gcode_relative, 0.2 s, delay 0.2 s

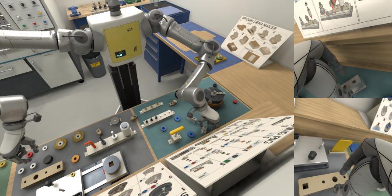R 474 -614 169, 0 1 -100, 71 -70 0, 10, tips 16 33 135, 17 71 136, 7 47 81, -11 43 71. L 710 187 52, 0 0 -100, -76 -65 0, 18, tips 15 -27 134, 16 -75 136, 7 -47 80, -11 -43 71. Camera 897 -240 732, -60 27 -75, 47 88 -6

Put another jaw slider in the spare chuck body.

T1 G91 G1 X0.1 Y0.1 Z0.0 A0.0 B0.0 C0.0 S10.6
T2 G91 G1 X0.4 Y1.3 Z-9.7 A0.0 B0.0 C0.0 S17.7
